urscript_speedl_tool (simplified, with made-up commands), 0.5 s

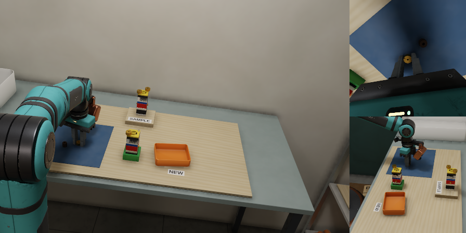R -254 803 1020, 0 100 0, -94 0 33, 20. Camera 1652, 7 53 84, 99 -13 0

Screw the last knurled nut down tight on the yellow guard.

speedl(in_tool([-0.005, -0.016, -0.065, 0.00, 0.01, -0.19]), a=5)
rq_move(255)
